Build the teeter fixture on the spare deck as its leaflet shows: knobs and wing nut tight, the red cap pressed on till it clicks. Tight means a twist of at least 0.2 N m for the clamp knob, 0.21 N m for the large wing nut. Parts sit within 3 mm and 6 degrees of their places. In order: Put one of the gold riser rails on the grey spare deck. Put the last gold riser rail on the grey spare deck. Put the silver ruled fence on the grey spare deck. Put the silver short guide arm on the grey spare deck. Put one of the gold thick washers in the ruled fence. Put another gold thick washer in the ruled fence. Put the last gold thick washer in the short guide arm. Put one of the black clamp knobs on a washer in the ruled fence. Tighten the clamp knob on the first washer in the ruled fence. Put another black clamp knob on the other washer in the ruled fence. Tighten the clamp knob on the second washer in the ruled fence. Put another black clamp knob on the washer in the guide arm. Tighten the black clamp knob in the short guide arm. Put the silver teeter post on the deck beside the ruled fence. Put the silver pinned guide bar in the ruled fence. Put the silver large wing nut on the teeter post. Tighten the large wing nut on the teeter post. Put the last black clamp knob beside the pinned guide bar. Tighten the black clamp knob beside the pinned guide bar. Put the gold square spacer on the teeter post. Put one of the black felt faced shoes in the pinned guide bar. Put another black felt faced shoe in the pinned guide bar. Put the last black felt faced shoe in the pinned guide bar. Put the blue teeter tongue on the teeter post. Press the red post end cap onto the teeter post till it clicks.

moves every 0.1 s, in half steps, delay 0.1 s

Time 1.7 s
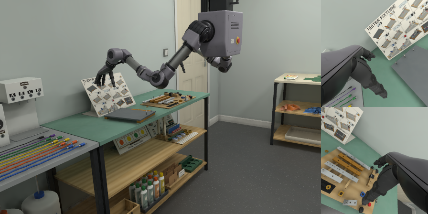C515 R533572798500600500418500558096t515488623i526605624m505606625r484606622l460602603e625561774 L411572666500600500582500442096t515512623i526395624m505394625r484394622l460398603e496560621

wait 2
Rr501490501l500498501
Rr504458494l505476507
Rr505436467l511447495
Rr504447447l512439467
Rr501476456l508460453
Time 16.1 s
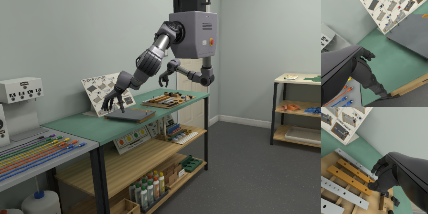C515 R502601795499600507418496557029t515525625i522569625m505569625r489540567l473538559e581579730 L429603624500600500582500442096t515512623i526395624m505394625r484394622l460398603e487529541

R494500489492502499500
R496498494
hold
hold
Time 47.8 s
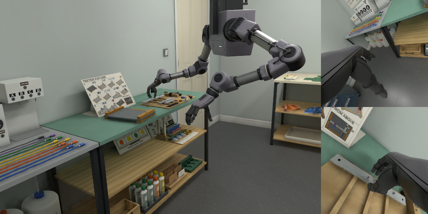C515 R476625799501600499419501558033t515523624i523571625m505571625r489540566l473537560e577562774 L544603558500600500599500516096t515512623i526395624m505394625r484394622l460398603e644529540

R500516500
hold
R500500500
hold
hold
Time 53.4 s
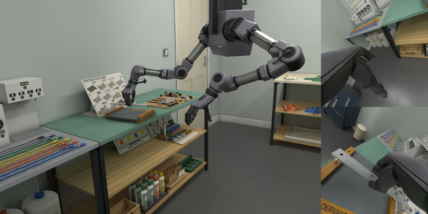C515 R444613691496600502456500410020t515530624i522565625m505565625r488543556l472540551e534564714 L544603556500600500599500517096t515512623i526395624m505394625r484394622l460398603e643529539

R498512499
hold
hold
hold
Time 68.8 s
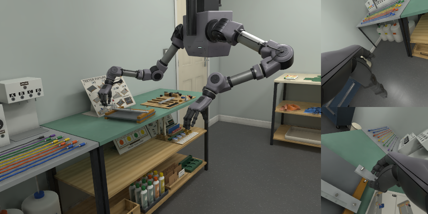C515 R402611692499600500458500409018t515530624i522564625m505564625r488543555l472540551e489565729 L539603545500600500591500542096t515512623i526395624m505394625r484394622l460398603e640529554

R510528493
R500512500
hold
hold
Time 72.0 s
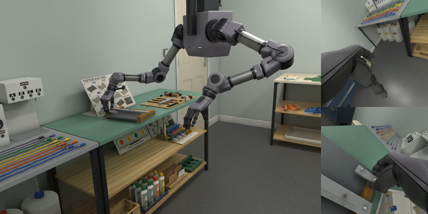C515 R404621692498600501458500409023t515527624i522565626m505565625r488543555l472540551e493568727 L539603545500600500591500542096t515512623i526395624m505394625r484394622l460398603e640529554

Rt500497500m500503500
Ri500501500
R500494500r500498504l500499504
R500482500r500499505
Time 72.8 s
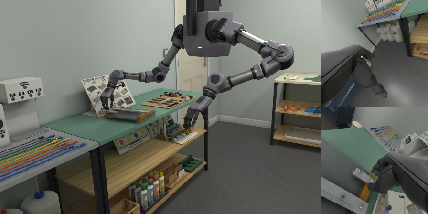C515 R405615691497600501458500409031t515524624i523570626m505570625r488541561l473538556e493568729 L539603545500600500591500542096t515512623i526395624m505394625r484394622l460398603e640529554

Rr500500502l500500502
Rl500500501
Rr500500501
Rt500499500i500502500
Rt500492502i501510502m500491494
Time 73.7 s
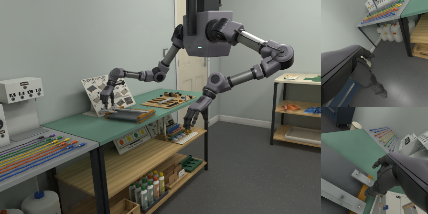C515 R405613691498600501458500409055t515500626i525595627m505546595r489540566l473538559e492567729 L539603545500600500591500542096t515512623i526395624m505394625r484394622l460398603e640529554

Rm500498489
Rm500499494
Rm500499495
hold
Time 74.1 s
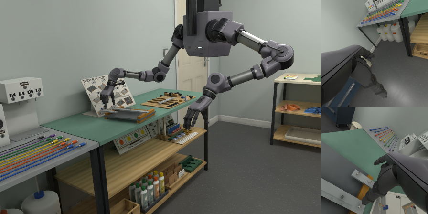C515 R405613691498600501458500409071t515488623i526605625m505543577r489540566l473538559e492567729 L539603545500600500591500542096t515512623i526395624m505394625r484394622l460398603e640529554

hold
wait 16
R527502529500524500500t500506501i499495501
R553504558500546500500t500510501i499491501
R575508579498558499500t500512501i499489501
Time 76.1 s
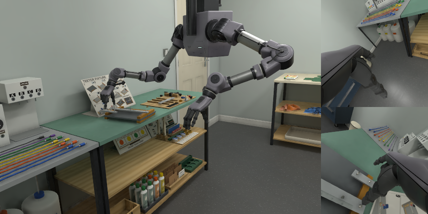C515 R406612693497600501452500412069t515489623i526604625m505543574r489540566l473538559e496569732 L539602545500600500591500542096t515512623i526395624m505394625r484394622l460398603e640529554

R575504579498564499500t500511499i499489499
R577504579498566499500t500511494i499490495
R578506580498566499500t500511489i499489490
R576506581500564500500t500511486i499490487
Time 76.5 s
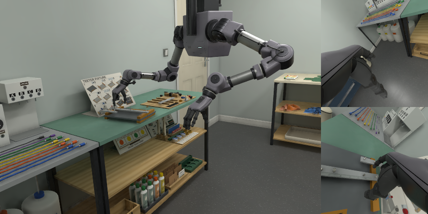C515 R422614710499600502418500443046t515504623i524588624m505543574r489540566l473538559e518570753 L539603545500600500591500542096t515512623i526395624m505394625r484394622l460398603e639529554

R576504581500566500500t500510489i499490489
R575504579500566500500t500510494i499491493
R576504581500566500500t500511498i499490497
R578504582500566500500t500505499i500500499
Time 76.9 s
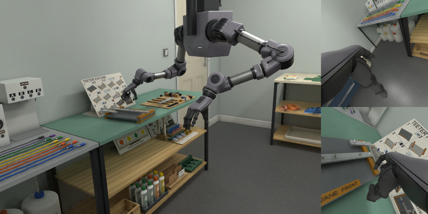C515 R438614727499600501401500487026t515518609i523575610m505543574r489540566l473538559e535562769 L539603545500600500591500542096t515512623i526395624m505394625r484394622l460398603e640529554

R575504583500566500500t501507499i500498499m500500499r500500499l500500499
R574504580500564500500t500499500i500498500m500500501r500499500l500500501
R574504580500564500500t500501500l500500501
R569504576500560500500t500500501i500496501m500500501r500500501l500500501
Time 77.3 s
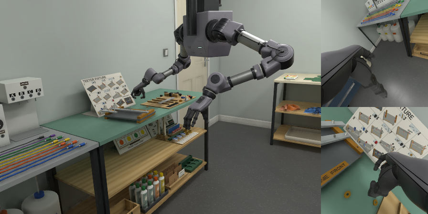C515 R455615744499600500406499535016t516525608i523571609m505543574r489540565l473538559e545549781 L539603545500600500591500542096t515512623i526395624m505394625r484394622l460398603e640529554

R561504566500552500500t501500500i500498500
R547504553501542498500t501506498i500494497m500500497r500501498l500500498
R536502542501532498500t500501500i500499500m500500499r500500499l500500499
R519500521503518499500t500501500i500498500
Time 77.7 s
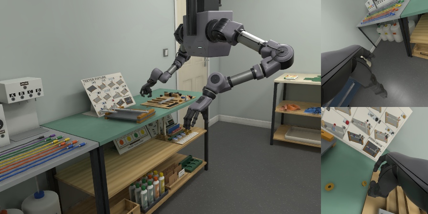C515 R468616758499600500426500568014t516526608i523567609m505543574r489540566l473538560e546536789 L539603545500600500591500542096t515512623i526395624m505394625r484394622l460398603e640529554

R508500508t500504499i500495499m500500498r500500498l500500498
Rt499499501i500501501m500500501r500500501l500500501
R499500502500500500500l500500501
hold
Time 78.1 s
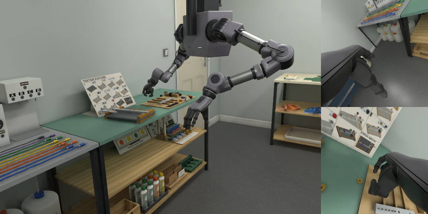C515 R470616761500600501432499573008t516529607i522562608m505543572r489540564l473538558e546534790 L539603545500600500591500542096t515512623i526395624m505394625r484394622l460398603e640529554

Rt500499500
R498504499
R495526496
R491552492
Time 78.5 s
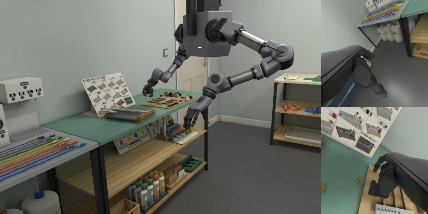C515 R470616761500600501432499573013t515527609i523566610m505543574r489540566l473538560e546535790 L539603545500600500591500542096t515512623i526395624m505394625r484394622l460398603e640529554

R490564487
R490562489
R494552493
R499542497
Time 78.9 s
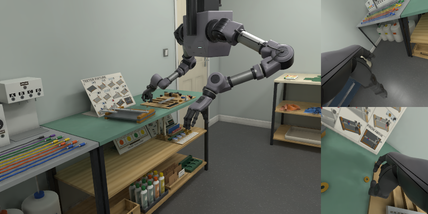C515 R468629759500600501432499573013t515527608i523566610m505543574r489540566l473538560e555554775 L539603545500600500591500542096t515512623i526395624m505394625r484394622l460398603e640529554

R500532500
R500524500
R500512500
R500504500
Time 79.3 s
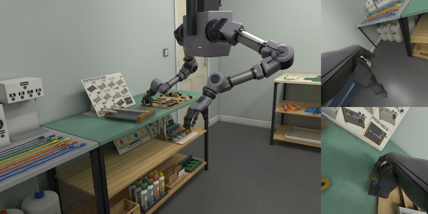C515 R468636758500600501432499573013t515527608i523566610m505543574r489540566l473538560e557559769 L539603545500600500591500542096t515512623i526395624m505394625r484394622l460398603e640529554

hold
hold
Rt500504500i500496500
Rt500506500i499495500
Rt500505500
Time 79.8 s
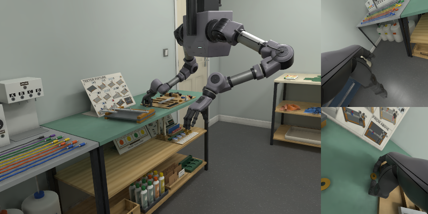C515 R468636758499600501432499573010t515528608i522564610m505543574r489540566l473538560e557560768 L539603545500600500591500542096t515512623i526395624m505394625r484394622l460398603e640529554

Ri499495500
Rt500497500i500499500
Rt501500499i500497498m500500499r500500499l500500499
Rt501502498i500497497m500500497r500500497l500500497
Rt501505498i500496498
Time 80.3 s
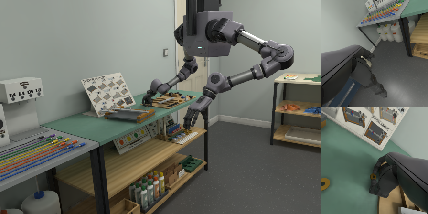C515 R468636759499600501432499573007t515530608i522561610m505543574r489540566l473538559e557560768 L539603545500600500591500542096t515512623i526395624m505394625r484394622l460398603e640529554

R500480496500498500500t500504499m500500497r500500497
R500444489500492500500i500497500m500500497r500500497l500500498
R499416478500484500500t501504499i500496499m500500497l500500498
R496404463500474500500t501505498i500495498m500500497r500500497l500500498
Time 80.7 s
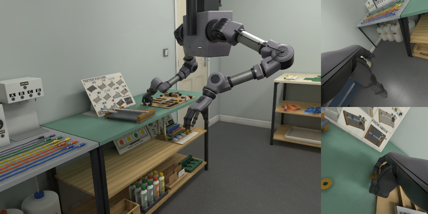C515 R468631757499600501430499572005t515531608i522560609m505543570r489540562l473538556e557557772 L539603545500600500591500542096t515512623i526395624m505394625r484394622l460398603e640529554

R497416442500462500500m500500497r500501497l500500498
R497442422499448497500
R499466403499438497500m500500497r500501498l500501498
R496486395498432499500
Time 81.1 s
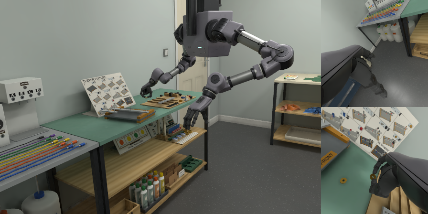C515 R467614746500600501413499550005t515531608i522560610m505543567r488541558l473538554e555548780 L539603545500600500591500542096t515512623i526395624m505394625r484394622l460398603e640529554

R496500395497430501500m500501497r500501498l500501498
R496500395499430502500
R494500393499430502500
R494500393498430499500m500501499r500501499l500501499
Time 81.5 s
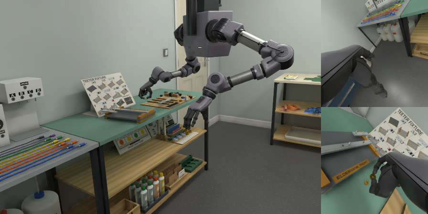C515 R467612724500600501400500501006t515531608i522560610m505544563r488542556l473539552e562561764 L539603545500600500591500542096t515512623i526395624m505394625r484394622l460398603e640529554

R494502393498428499500
R494502393498428499500
R498502401498434499500
R497500411498442499500
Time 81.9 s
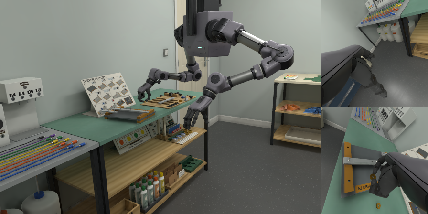C515 R466612701499600501413500450006t515531608i522560610m505545563r488543556l472540551e560573745 L539603545500600500591500542096t515512623i526395624m505394625r484394622l460398603e640529554

R496500424498448499500
R497500437496458498500
R498500460498474499500
R501500483499490497500
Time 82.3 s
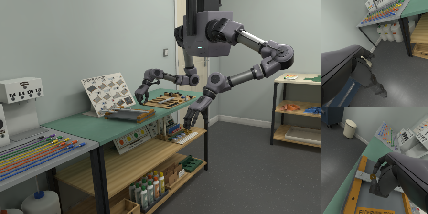C515 R465612684499600500438499421006t515531608i522560610m505545563r488543556l472540551e553579730 L539603545500600500591500542096t515512623i526395624m505394625r484394622l460398603e640529554

hold
hold
hold
R515516491494500499500
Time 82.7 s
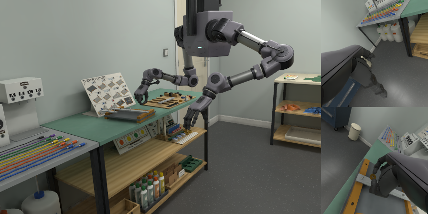C515 R465612682500600499442499419006t515531608i522560610m505545563r488543556l472540551e552580728 L539603545500600500591500542096t515512623i526395624m505394625r484394622l460398603e640529554

R527532483490500498500
R523534486492500499500
R510526493
R500514500
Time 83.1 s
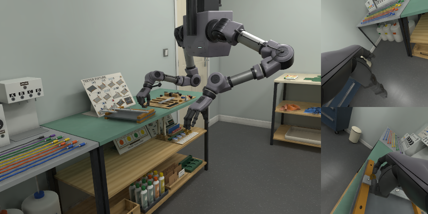C515 R469617679501600494442496419006t515531608i522560610m505545563r488543556l472540551e556579727 L539603545500600500591500542096t515512623i526395624m505394625r484394622l460398603e640529554

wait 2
R500500500
hold
R500502500
R498504499
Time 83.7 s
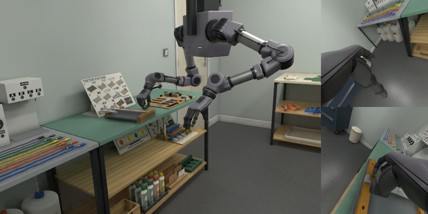C515 R469619679501600494442496419006t515531608i522560610m505545563r488543556l472540551e557579727 L539603545500600500591500542096t515512623i526395624m505394625r484394622l460398603e640529554

R498506499
R500508500
R502512501
R502512501
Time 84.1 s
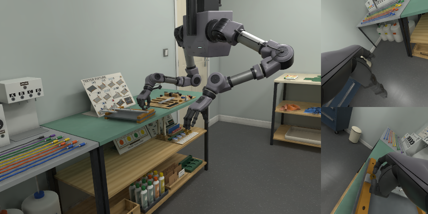C515 R469621679501600494442496419006t515531608i522560610m505545563r488543556l472540551e557579727 L539603545500600500591500542096t515512623i526395624m505394625r484394622l460398603e640529554

R500512500
R500512500
R500510500
R500506500
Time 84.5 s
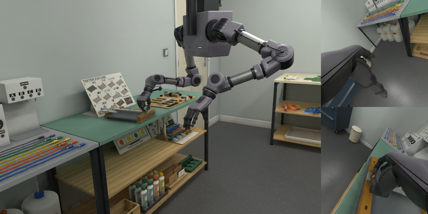C515 R469623679501600494442495419006t515531608i522560609m505545563r488543556l472540551e557579727 L539603545500600500591500542096t515512623i526395624m505394625r484394622l460398603e640529554

R500500500
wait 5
Rt501504499i500496498
Rt500501500i500499500
Rt500499500i500501500
hold
Rt500498500i500502500
Rt500497500i500504500m500499503r500499503l500499502
Rt500496500i500505500m500498507r500499505l500499504
Rt500498500m500498508r500499505l500499504
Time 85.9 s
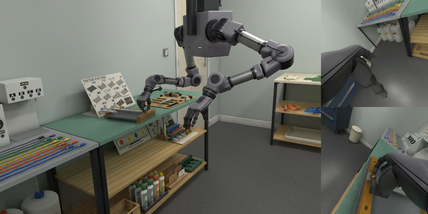C515 R469623679501600494442496419009t515529608i522562609m505545563r488543556l472540551e557579727 L539603545500600500591500542096t515512623i526395624m505394625r484394622l460398603e640529554

Rm500499507r500499505l500499505
Ri500501500m500500505r500499505l500499505
R500496500r500499504
R500482500m500501502r500499503
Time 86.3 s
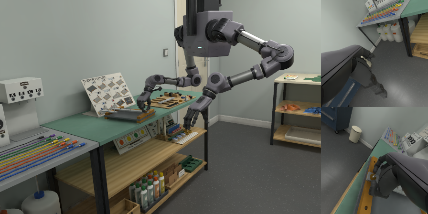C515 R469623679501600494442496419012t515527608i523566609m505543572r489541563l473538557e557579727 L539603545500600500591500542096t515512623i526395624m505394625r484394622l460398603e640529554

R500466500t501500501
R500452500
R500450500
R500468500
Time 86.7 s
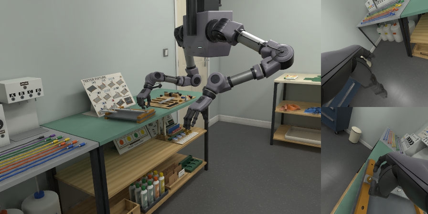C515 R469617679500600494442495419013t516527608i523566609m505544574r489540566l473538559e557579727 L539603545500600500591500542096t515512623i526395624m505394625r484394622l460398603e640529554

hold
hold
R499502506500502500500
R496504535500514500500t500499500i500501500
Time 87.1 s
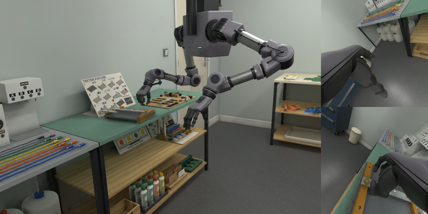C515 R469612679501600494442496419013t516527609i523566609m505544574r489540566l473538559e556579727 L539603545500600500591500542096t515512623i526395624m505394625r484394622l460398603e640529554

R491504570503526499500
R489506596504534500500
R486506601504538500500
R488508602503540499500
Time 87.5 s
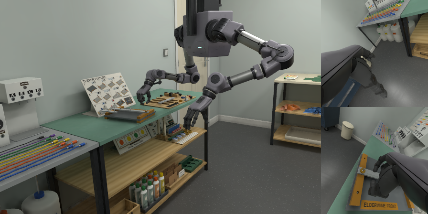C515 R467613692500600496429497429014t516526609i523567609m505544574r489540566l473538559e556574745 L539603545500600500591500542096t515512623i526395624m505394625r484394622l460398603e639529554

R488508602502540501500
R487508604504538502500
R488506602504536500500
R489506591503534499500
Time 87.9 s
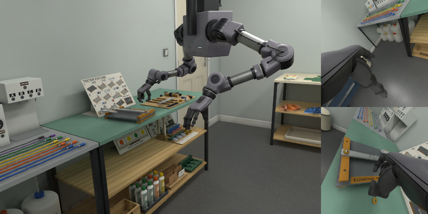C515 R465615715500600498412499453014t516526609i523567609m505544574r489540566l473538559e553557772 L539603545500600500591500542096t515512623i526395624m505394625r484394622l460398603e639529554

R491506577502530501500
R492504562502526501500
R494504548503520499500
R497502527
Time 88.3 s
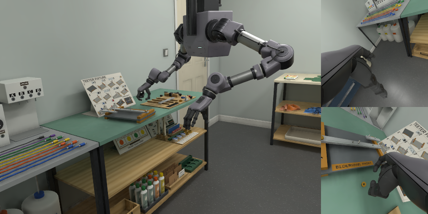C515 R463616731500600499404500473014t516526609i523567609m505544574r489540566l473538559e545539788 L539603545500600500591500542096t515512623i526395624m505394625r484394622l460398603e640529554

hold
hold
R500500500
hold
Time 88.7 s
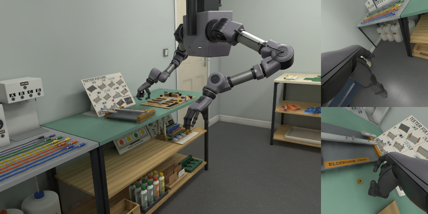C515 R462616735500600500403500477014t516526609i523567609m505544574r489540566l473538559e542535790 L539603545500600500591500542096t515512623i526395624m505394625r484394622l460398603e640529554

R500504500
R500528496
R500552489
R504564482
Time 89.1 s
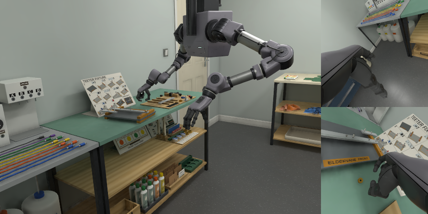C515 R462620735501600500403501478014t516526609i523567609m505544574r489540566l473538559e546540787 L539603545500600500591500542096t515512623i526395624m505394625r484394622l460398603e640529554

R503562484499500502500
R502552490
R502542496
R500530500
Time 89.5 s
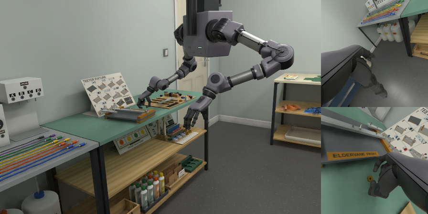C515 R463632732500600499403500477014t516526609i523567609m505544574r489540566l473538559e555557772 L539603545500600500591500542096t515512623i526395624m505394625r484394622l460398603e640529554

R500524500
hold
R500504500
hold
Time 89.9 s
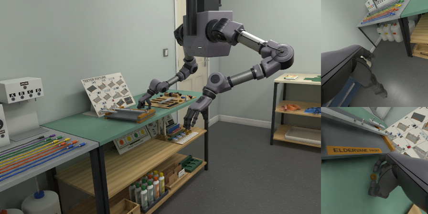C515 R463636732500600500403500477014t516526608i523567609m505544574r489540566l473538559e557560768 L539603545500600500591500542096t515512623i526395624m505394625r484394622l460398603e640529554

hold
Rt500502500i500498500
Rt500505500i500495500
hold
Ri500495500
Ri500495500
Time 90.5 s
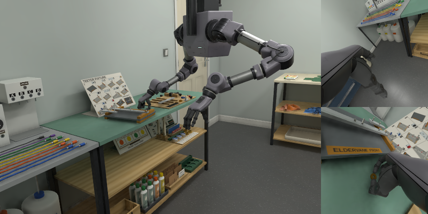C515 R463637732500600500403500477008t516530608i522562609m505544574r489540566l473538559e557560768 L539603545500600500591500542096t515512623i526395624m505394625r484394622l460398603e640529554

Rt500501500i500495500
Rt500498500i500499500
Rt500501499i500498499m500500499r500500499l500500499
R500496500t500503498i500498498m500500497r500500497l500500497
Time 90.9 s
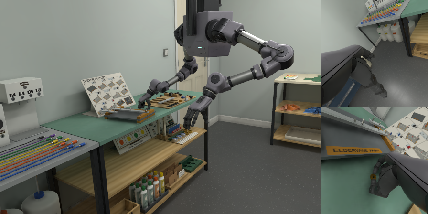C515 R462636732500600500403500478007t516530608i522559610m505544574r489540566l473538559e557560768 L539603545500600500591500542096t515512623i526395624m505394625r484394622l460398603e640529554

R496466500t500505498i499496498
R488434497500496500500m500500497r500500497
R473416492500490500500t501505499i500495498m500500497r500500497l500500498
R459416484500484500500m500500497l500500498
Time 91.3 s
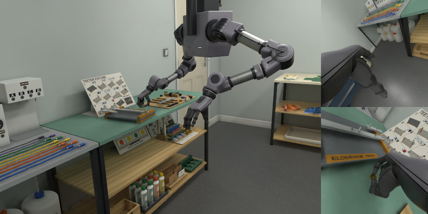C515 R461627731500600500403500476006t515531608i522559609m505544571r489540562l473538556e554556773 L539603545500600500591500542096t515512623i526395624m505394625r484394622l460398603e640529554

R440428478500478500500m500500497r500500497l500500498
R426444474500474500500t500506498m500500497r500501497l500501498
R414468471500470500500
R409488469500466500500i500495498m500500497r500501498l500501498
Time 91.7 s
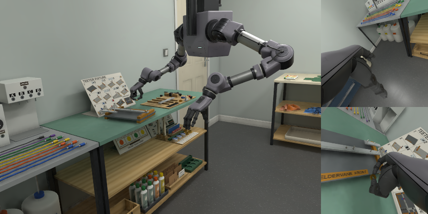C515 R447613727500600500409500459005t515531608i522559609m505544567r488541558l473538554e537547783 L539603545500600500591500542096t515512623i526395624m505394625r484394622l460398603e640529554

R406496465500466500500
R404498465500466500500m500500497r500501498l500501498
R404500465500464500500
R411498468500466500500
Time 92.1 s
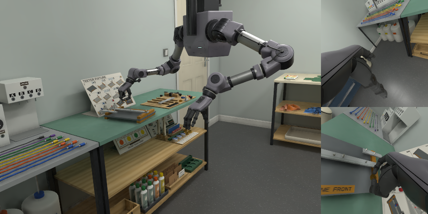C515 R427613719501600500422500437005t515531608i522559610m505544564r488542556l472539552e521558771 L539603545500600500591500542096t515512623i526395624m505394625r484394622l460398603e640529554

R421498472500470500500
R428498475502474501500
R443500480501478503500
R457500483499484502500
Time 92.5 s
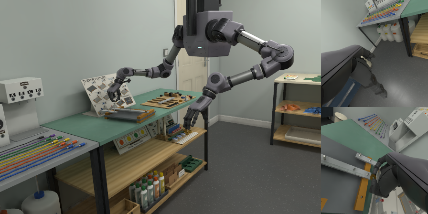C515 R410612713501600500437500422005t515531608i522559610m505544563r488542556l472540551e504564754 L539603545500600500591500542096t515512623i526395624m505394625r484394622l460398603e640529554

R477500492500492500500
hold
hold
hold
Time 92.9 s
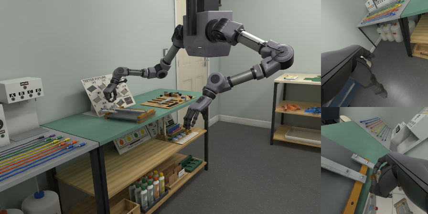C515 R406612712501600499442500419005t515531608i522559610m505544563r488542556l472540551e497564748 L539603545500600500591500542096t515512623i526395624m505394625r484394622l460398603e640529554

R515514487492500499500
R526528476486500496500
R521534481489500495500
R510528493
